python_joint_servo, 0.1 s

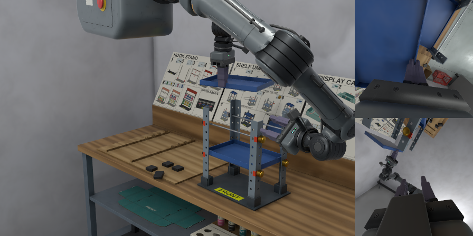R joints 16 63 -53 78 -62 71 128, 313 -283 340, -2 100 0, -73 -2 -68, 38. L joints 91 28 -109 103 -72 -3 -81, 446 126 376, 0 0 -100, -91 -41 0, 3. Torso joints 773. Base. Camera -590 -1257 754, 50 82 -28, 85 -52 -1
right.servo_j([0.281, 1.096, -0.919, 1.365, -1.075, 1.233, 2.228])
right.gripper.move(0.038)
left.servo_j([1.589, 0.492, -1.900, 1.806, -1.253, -0.060, -1.420])
left.gripper.move(0.003)
torso.move(0.773)
base.move(0.000, 0.000, 0.000)

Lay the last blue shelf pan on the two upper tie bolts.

right.servo_j([0.278, 1.095, -0.916, 1.365, -1.073, 1.233, 2.229])
left.servo_j([1.592, 0.494, -1.900, 1.814, -1.254, -0.069, -1.414])
left.gripper.move(0.000)
base.move(-0.042, -0.011, -0.105)
